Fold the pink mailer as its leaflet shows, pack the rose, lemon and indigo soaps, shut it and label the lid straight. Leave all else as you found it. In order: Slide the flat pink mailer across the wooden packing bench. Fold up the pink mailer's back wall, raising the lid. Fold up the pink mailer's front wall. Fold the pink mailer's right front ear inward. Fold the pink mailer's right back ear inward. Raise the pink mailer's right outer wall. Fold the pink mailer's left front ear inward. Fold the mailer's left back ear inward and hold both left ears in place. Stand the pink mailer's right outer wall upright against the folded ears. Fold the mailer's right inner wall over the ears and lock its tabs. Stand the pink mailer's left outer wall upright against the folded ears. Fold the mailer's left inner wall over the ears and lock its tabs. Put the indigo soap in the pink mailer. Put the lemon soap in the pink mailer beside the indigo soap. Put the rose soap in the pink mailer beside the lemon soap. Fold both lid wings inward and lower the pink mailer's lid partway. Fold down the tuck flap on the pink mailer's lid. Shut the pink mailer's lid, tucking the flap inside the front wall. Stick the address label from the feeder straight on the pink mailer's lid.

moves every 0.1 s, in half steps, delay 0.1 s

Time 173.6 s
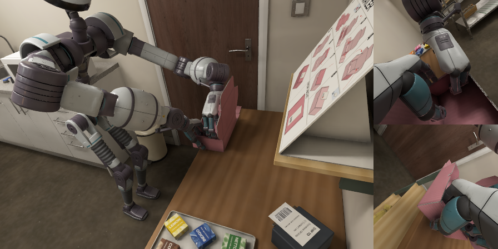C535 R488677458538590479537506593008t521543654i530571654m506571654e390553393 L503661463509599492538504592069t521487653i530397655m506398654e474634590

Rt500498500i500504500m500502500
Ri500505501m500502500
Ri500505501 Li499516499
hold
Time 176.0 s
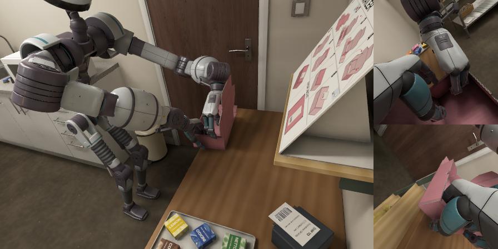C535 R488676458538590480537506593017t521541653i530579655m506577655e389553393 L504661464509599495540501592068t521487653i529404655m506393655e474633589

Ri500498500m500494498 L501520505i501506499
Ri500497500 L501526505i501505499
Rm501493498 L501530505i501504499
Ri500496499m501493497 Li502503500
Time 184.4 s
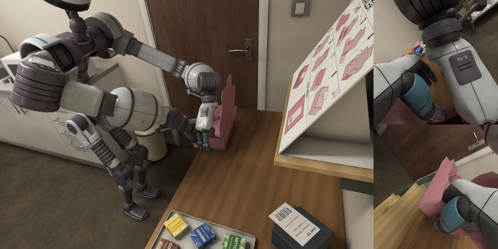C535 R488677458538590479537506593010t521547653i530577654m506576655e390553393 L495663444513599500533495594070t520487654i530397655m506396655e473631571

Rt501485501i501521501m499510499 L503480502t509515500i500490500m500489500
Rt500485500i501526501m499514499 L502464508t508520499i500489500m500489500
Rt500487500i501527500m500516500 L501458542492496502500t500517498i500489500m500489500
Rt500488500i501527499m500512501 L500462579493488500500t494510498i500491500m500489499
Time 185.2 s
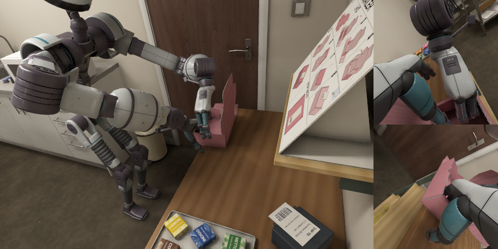C535 R488677458538590479537506593072t521517653i530619652m506600654e388555392 L496652461512599493520504598119t523513652i530371654m506370654e473635591

R500484500i499490502m500503500e483516490 L510500554487464499500t500508496m500493496
R502468501i499483503e474516485 L509498556486464496500
R497464501i499483503e471520483 L506502557488464497500
R499460502i500489501e471516483 L509500556488462497500
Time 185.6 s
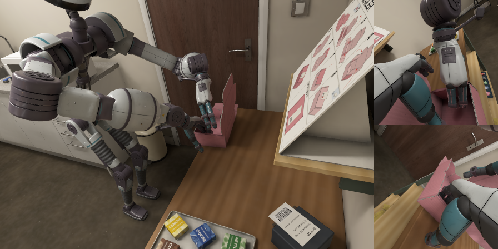C535 R489673457538590479537506593081t521510653i530617653m506606655e384558389 L498651472516598487494514599119t522524646i530361648m506360649e468640607

R503456499e478500490 L510496554488462497500e466524559
R502460501 L507502555488464497500
R503458502502502501500 L509500556486464496500
R503466506504506505500 L507504555488462497500
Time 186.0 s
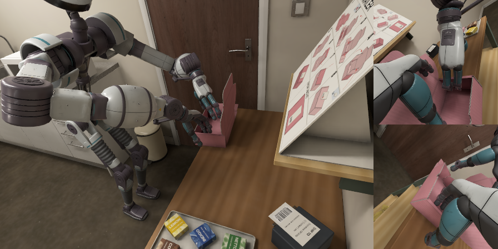C535 R489664458538590479537506593076t521510653i530606654m506606654e380558387 L500649483522596482469524592119t522524646i530361648m506360649e461646619

R508472510505510507500 L508502553488462497500
R515478514508514510500 L508498553488464497500
R516486516510514511500 L510502554488464497500
R516490516510516511500 L510500554488462497500
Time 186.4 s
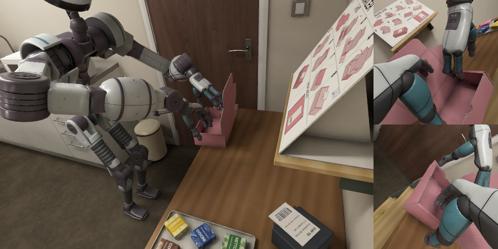C535 R490657460532593480543504590076t521510653i530606654m506606654e380555388 L502649494528594479447533578119t522524646i530360648m506360649e451653627

R516492516510516511500e524488514 L508500553488462497500
R516494516510516511500 L505500554489462496500
R516496516512516512500 L505500554489462496500
R515502518512516512500 L506504552489462498500
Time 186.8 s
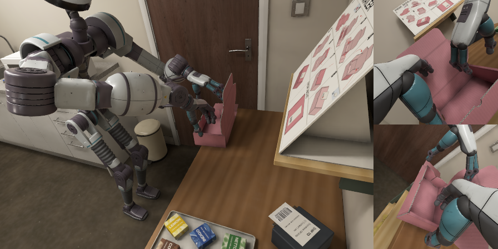C535 R493655463523596484552502585076t521510653i530606654m506606654e385553390 L504647505535591478429541558119t522524646i530360648m506360649e440660631

R516498516510516511500 L507502551489462498500
R517496515510514511500 L506502552488464497500e454532499
R516498516510514511500 L504506556487464495500e447532504
R516500516510516511500 L502512557484464491500e436534506
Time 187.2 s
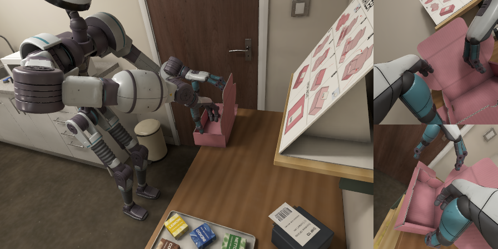C535 R496655467514598489561500579076t521510653i530606654m506606654e389554392 L506647516542589480418546533119t522524646i530360648m506360649e430666632

R516500516510516511500 L497518556483468485500
R514506515510516511500 L493528556481472482500
R512514514509514508500 L487540553481476477500
R513518513509512508500e519508511 L486552547478480473500
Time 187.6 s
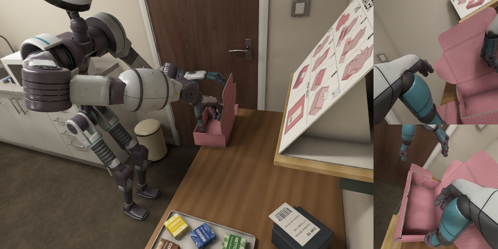C535 R499655470505600496570500572076t521510653i530606654m506606654e393555395 L506649527554582479418556508119t522524646i530360648m506360649e414673635

R510530511508510507500 L488576540478484473500
R509534508506508506500 L493594531479486476500e374520505
R504542505502506504500 L501612514485488482500e396520483
R502542501 L507612500488490488500e423520469
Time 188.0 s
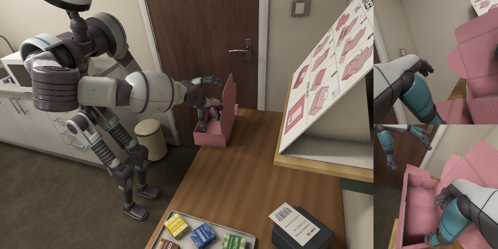C535 R501660473499600501575500566076t521510653i530606654m506606654e397558397 L504661536569567474429569488119t522524646i530360648m506360649e389677640

R498546499 L507576495492496493500
R498546499 L502532497
R500546500 L500504500500500500500
R501544503
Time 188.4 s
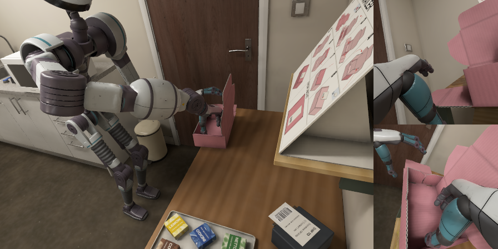C535 R501669473499600501576500565076t521510653i530606654m506606654e399562398 L506676536574561473434572481119t522524646i530360648m506360649e378680636

R500528500e507512504
R500510500 L501500498
hold
hold
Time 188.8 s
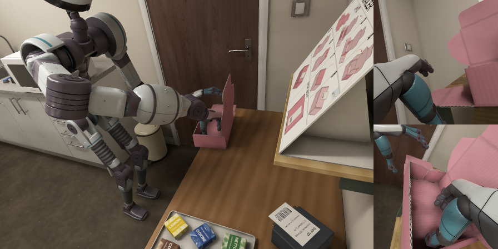C535 R501675473499600501576500565076t521510653i530606654m506606654e401565399 L506676536574562474433572481119t522524646i530360648m506360649e378680636

hold
hold
R498498499
R497496501 L502498501
hold
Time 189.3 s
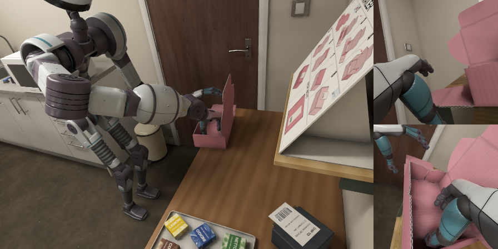C535 R501675473499600501576500565076t521510653i530606654m506606654e401565399 L506676536574562474433572481119t522524646i530360648m506360649e378680636

hold
hold
R500516507500496500500 L515502495500498500500
R502530513500494500500 L531504490
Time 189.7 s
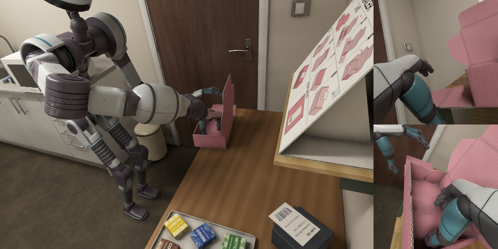C535 R501675473499600501576500565076t521510653i530606654m506606654e400565399 L506676536574562474433572481119t522524646i530360648m506360649e379680636

R500540512 L539504488500496500500
R502530504 L537498489
R498528499m500502501 L523482497e526500492
Rm500503501 L513468505e523496509
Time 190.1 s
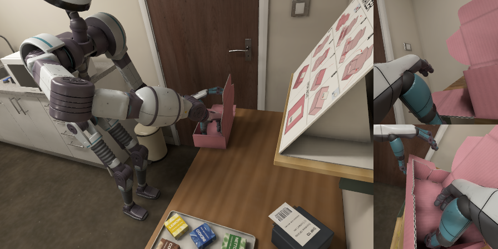C535 R501678475499600501574500567077t521508653i530606654m506604654e402569400 L513676534575562475434572480119t522524646i530360648m506360649e383682630

Rt500503500m500504501 L508458507e520496509
L504454500e520498502
Ri500501501 L501454491e519500495
Rt500504501m500505502 L500454484t500499500e519502488
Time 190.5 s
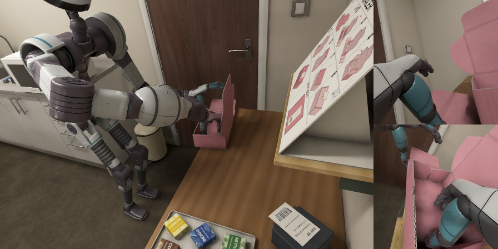C535 R501678475499600501574500567077t521508653i530606654m506604654e402569400 L513667535575562475434572480119t521525646i530360648m506360649e387681632

R498528499 L499458478e518504481
Rt500504501m500505502 L496460472t501498500e518506473
Rm500506501 L494466466e517506471
L494470462502502501500
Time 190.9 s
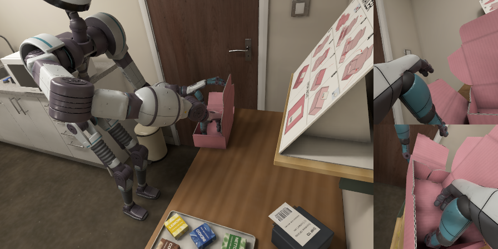C535 R501678475499600501574500567076t521508653i530606655m506604654e402569400 L512659530575561475434572480119t520524646i530360648m506360649e390681629

Rt500505500m500507501 L494476459508508498500
L494486459515512497500t503500501
L500492472511510497500
Rm500506501 L503498488
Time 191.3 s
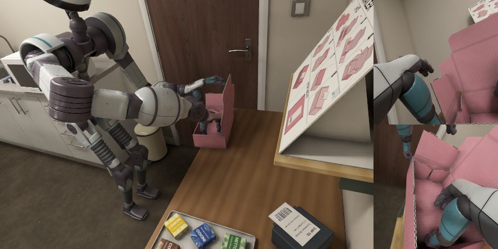C535 R501678475499600501574500567077t521509653i530606655m506606654e402569400 L510654523575562476435575489119t520524646i530360648m506360649e395682625

Lt503500500
Rt500505500m500507501 Lt503499500
Ri500501499 Lt502498501i500501501m500502501
L502504497502500501500t501495503i500505503m500506503
Rt500506500 L498506496t501492505i500508505m500509505
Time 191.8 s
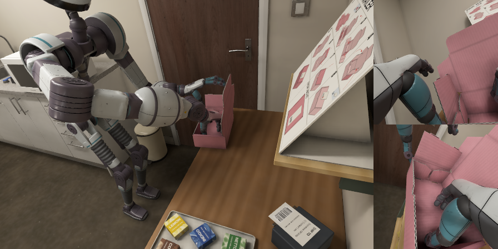C535 R501678475499600501574500567077t521509653i530606655m506607654e402569400 L510654522575561475435575490119t521523646i530361648m506360649e396681626

Rm500505502 L495508497502500501500t501489506i500510506m500510505
L493508496t501489505i500511504m500511503
L496506495t501489503i500512502m500511501
L496508495500500500500t501489502i500511501m500511500
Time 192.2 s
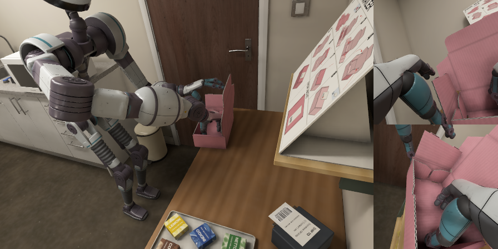C535 R501678475500600501574500567078t521509653i530607654m506607654e402568400 L508655522575562475435575492119t520514652i530371654m506372654e395681626

Rt501507500i500499500 L498508496t502489501i500508499m500511500
L498510496503500499500t502490500i500507499m500511500
L499508497i500508500m500511500
Ri500500501 L498510496t501497498i500510500m500505500
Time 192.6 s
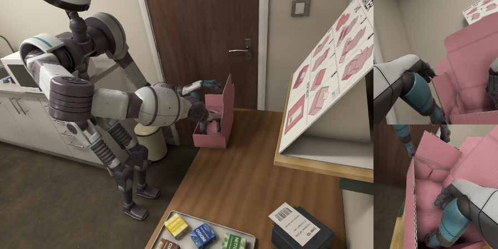C535 R501678475500600501574500567077t521509653i530606654m506607654e402568400 L507656521575562476435576492093t520499655i530385655m506386654e394682626

Rm500505503 L498510496t501495500i500505500m500505500e500500504
Rt500508501 L498510496t501495500i500504500m500504500e499498506
L499510497500502500500t501495500i500503500e497500505
L499510497t501496500e493502500
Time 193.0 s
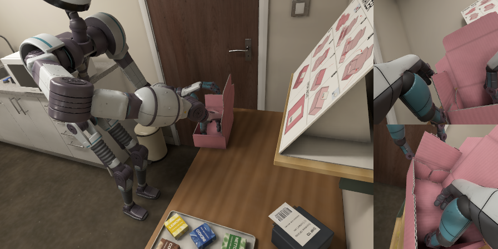C535 R501678475500600501574499567077t522509653i530606655m506607655e402569399 L505657521575562476435576493078t521492653i530393655m506394654e393681627

L498512496502500501500t501497500i500502500m500502500e495502501
Rt500505500m500502501 L498510496t501490500i500507500m500504500e496500500
Rt500506500i500498500m500499500 L498510496t501500500i501500500m499500500e493500500
Rt500511499i500494499m500497499 L498510496503502499500i500498500m500499500e495500504
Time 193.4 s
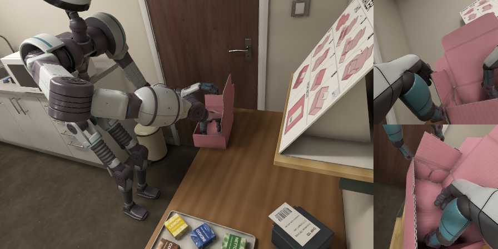C535 R501678475500600501574499567077t522509654i530606655m506606655e402568400 L504659521575562476435576494068t520486653i530398655m506397655e392681628

Rt501514499i500492499m500496499 L498504492512510495500t501506500m500498500
Ri500493500 L496502486523520493500t502505500
Rt500511500i500496500m500498500 L496498484528524491500t502504500
Rt500506501i500498501m500500501 L497498485529524494500t502504500
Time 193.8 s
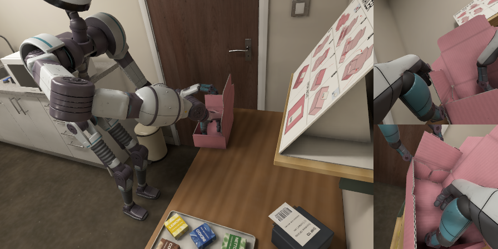C535 R501678476499600501574500567072t521512653i530603654m506604654e402569400 L503659519575561476438578504071t520487653i530396655m506396655e395680632

Rt500502501i500499501m500502501 L498496483529524494500e565460555
Rt500501500i500500501 L501496482531526495500t501500500
Rt500499500i500501500 L501498482530526497500t499498500
Rm500502500 L503500483530526497500i501500500
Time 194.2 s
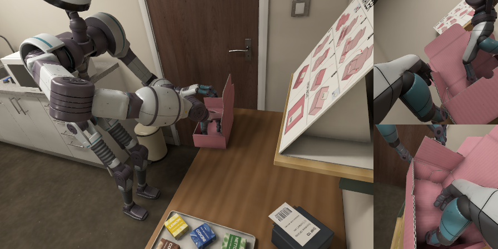C535 R501678476499600501574500567069t521513653i530603655m506603654e402569400 L501658516575562477445577531075t522491653i529396655m506396655e407672642

Rt500499500i500502500 L502500480530526497500t499498500
L503500479530526497500
Rt500498500 L504504481528528496500
L506512482528528496500e574436532
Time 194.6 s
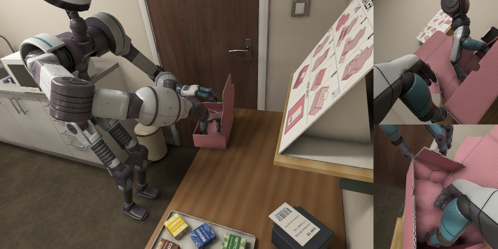C535 R501678476499600501574500567070t521513653i530603655m506604654e402569400 L501658513573565477455570556072t521489653i529397655m506396655e421662650

Ri500503500m500502500 L505520484526524499500
L505522487522520502500
L505516491513512501500i501499500
L505508496506506501500
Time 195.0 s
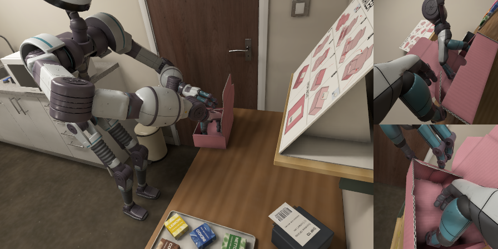C535 R501678476499600501574500567071t521513653i530603654m506604654e402569400 L501661511571567478468559574072t521489653i530396655m506396655e434651655

Li501500500
hold
hold
L505512499508506502500t500498500i501502500m500502500
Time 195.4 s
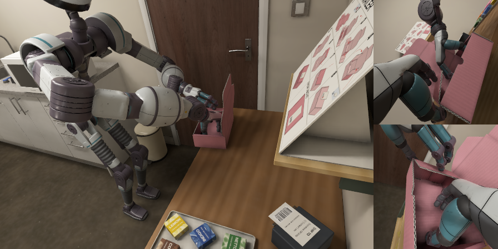C535 R501678476499600501574500567071t521513653i530603654m506605654e402569400 L501662510570568478469557576073t521488653i530395655m506396655e435650655

L506520497516512505500t500495500i500505500m500505500
L511522497518514506500t500495500
L511520497515514506500t500495500m500505500
L512520495518514506500t500496500i500505500m500505500
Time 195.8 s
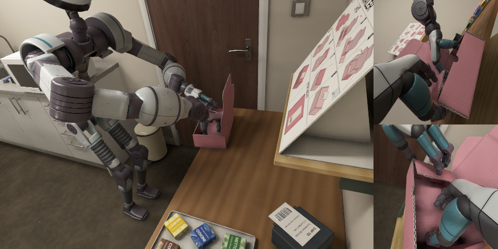C535 R501678476499600501574500567071t521513653i530603654m506605654e402569400 L502665510567571479473550582066t521485653i530397655m506400655e440645656

L512522495522516506500t500496500i500505500m500505500
L511526493525520508500t500497500i500499500m500505500
L511532493527522509500t500496500i500498500m500505500
L510534494526522511500i500498500m500505500
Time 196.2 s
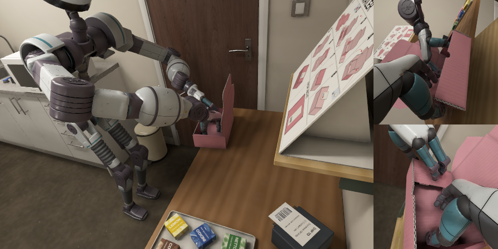C535 R501678476499600501574500567071t521513653i530603654m506605654e402569400 L503669510563576482482537591057t521480653i530400655m506406655e449636657

L510534499525520512500t500496500m500501500
L508532502522518513500t500496500m500499500
L510528503521516512500m500499500
L508520502517512515500t500497500
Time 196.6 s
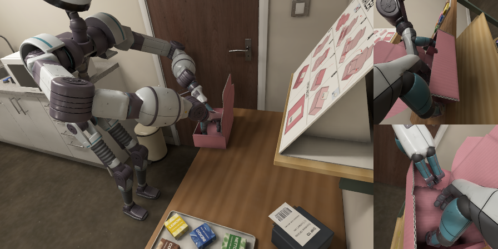C535 R501678476499600501574500567071t521513653i530603654m506605654e402569400 L504675510556582487493520598054t522476653i530398655m506406655e459625655

L510514503514510515500t500497500e532456489
L508508502511510516500t500497500
L510504503511512513500t500497500
L508502502513516510500t500497500
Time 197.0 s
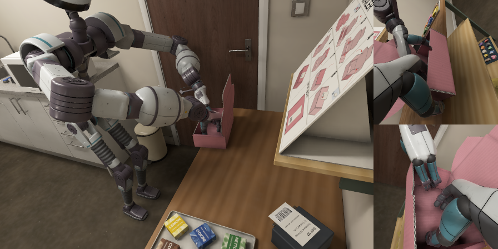C535 R501678476499600501574500567071t521513653i530603654m506605654e402569400 L505678511547588491500510600051t522473653i530398655m506406655e465617653

L511500502514522504500
L509498501513524501500t499497500
L507500500513526501500
L507502500514528499500t500497500
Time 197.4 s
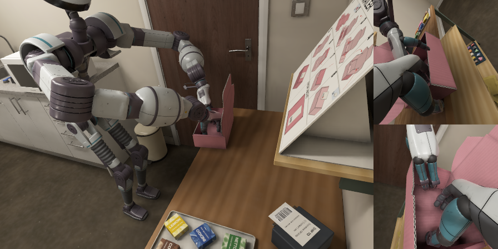C535 R501678476499600501574500567071t521513653i530603654m506605654e402569400 L506677512544590492514502599048t522470653i530398655m506405655e469610651

L508502498514526499500t500497500
L506502497509518501500
Lt500497500
L503504499502500501500
